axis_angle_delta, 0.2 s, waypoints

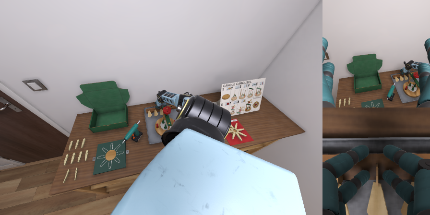R 402 -656 51, 24 -29 -93, -77 -64 0, 16, tips 19 -16 131, 19 16 131, -19 16 131, -19 -16 131. L 349 134 830, 47 -88 -7, -88 -47 -1, 112, tips 19 66 131, 19 -66 131, -19 -66 131, -19 66 131. Base. Head -63 49. Camera 89 -70 799, 30 -58 -76, -89 -46 0

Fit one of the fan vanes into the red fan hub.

right position: 0.0 0.0 0.0; gripper: 0.5; thumb: 0.0 0.6 0.0; index: 0.0 -0.6 0.0; middle: 0.0 -0.4 0.0; ring: 0.0 0.5 0.0
left position: 0.0 0.0 0.0; rotation: -0.56 0.82 -0.13 0.1
base: 0.0 0.0 0.0
